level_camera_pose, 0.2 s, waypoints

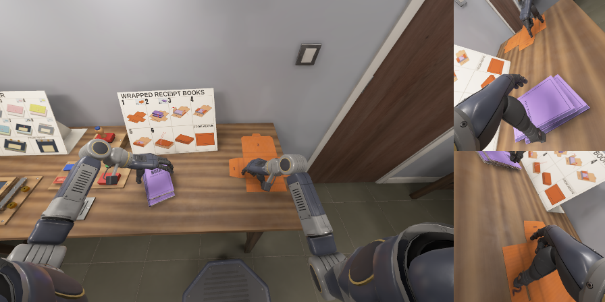R 114 638 369, 0 100 1, -76 -1 65, 67, tips 15 -11 123, 15 98 125, 6 43 74, -10 40 66, -21 38 60. L -299 603 363, 1 100 1, -91 2 -40, 96, tips 15 19 119, 21 -113 120, 4 -113 121, -13 -114 117, -27 -108 100. Base. Head -4 50. Camera 651, 0 77 64, 100 0 0
R529659342500600501424499565067t500500500i500500500m500500500r500500500l500500500 L425651341501600501409502460096t500500500i500500500m500500500r500500500l500500500 B500500500 E500500

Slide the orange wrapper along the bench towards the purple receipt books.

R529660342500600500424500565063t500501500i500493502 Ll499497497
